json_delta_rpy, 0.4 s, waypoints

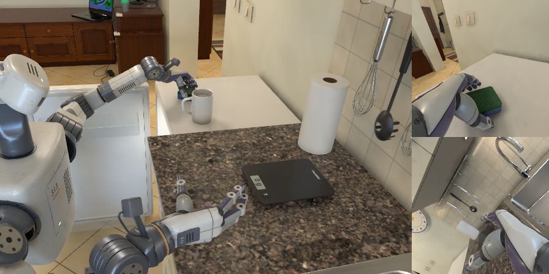R 488 -184 1114, 23 97 5, 97 -23 0, 96, tips 15 -12 123, 21 106 124, 4 106 125, -13 107 122, -28 104 102. L 451 732 880, 57 -5 -82, -32 -93 -17, 86, tips 15 3 124, 21 -98 125, 4 -98 125, -12 -99 122, -28 -99 105. Base. Camera 442 -740 1565, 5 85 -53, 100 -3 5

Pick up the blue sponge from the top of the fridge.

{"right": {"position": {"x": 0.0, "y": -0.1, "z": -0.1}}, "left": {"position": {"x": 1.6, "y": -0.9, "z": -2.8}, "grip": 0.92, "thumb": {"thumb_x": 0.1, "thumb_y": 1.9, "thumb_z": -0.7}, "index": {"index_x": 0.0, "index_y": -0.8, "index_z": -0.3}, "middle": {"middle_x": 0.0, "middle_y": -1.2, "middle_z": 0.0}, "ring": {"ring_x": 0.0, "ring_y": 0.2, "ring_z": 0.0}, "little": {"little_x": 0.0, "little_y": 0.0, "little_z": 0.4}}, "base": {"forward": 0.0, "left": 0.2, "turn_left": 0.0}}
